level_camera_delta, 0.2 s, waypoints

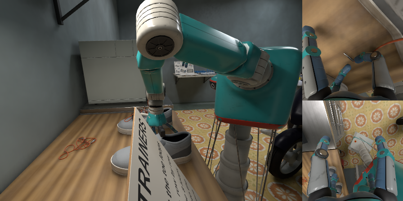R 273 80 1002, 0 100 1, 69 1 -73, 126, tips 0 -73 123, 73 0 123, 0 72 123, -72 0 123. L 15 355 558, 0 100 -1, -30 1 96, 15, tips 0 14 111, 96 0 109, 0 -14 111, -96 0 109. Base. Camera 364, -1 30 95, 100 3 0

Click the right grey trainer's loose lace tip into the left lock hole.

R500500500t500500500i500500500m500501500r500500500 L498511501500500500500t500499500i500500500m500501500r500500500 B500500500
